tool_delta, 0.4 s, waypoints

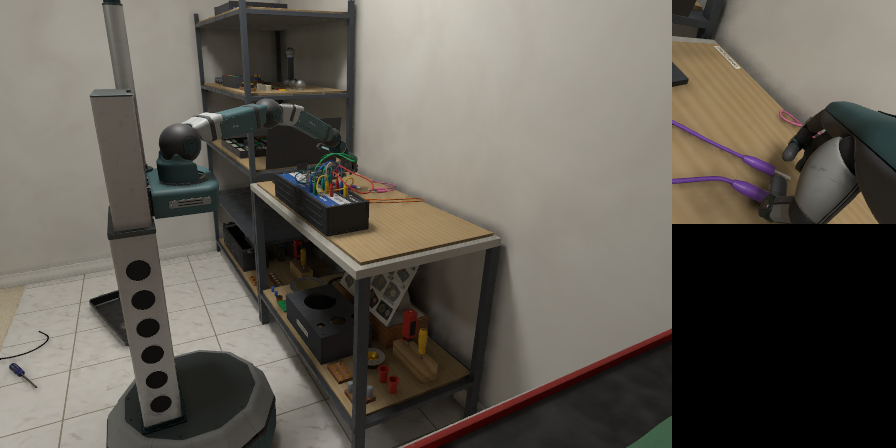R 56 485 1905, -1 99 16, 74 -10 66, 11, tips 17 29 106, 18 65 108, 6 43 74. Base. Camera 1339, 0 35 94, 100 0 0

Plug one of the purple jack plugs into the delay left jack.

R499499507500500500501t500499500i500500500m500500500 B500500500
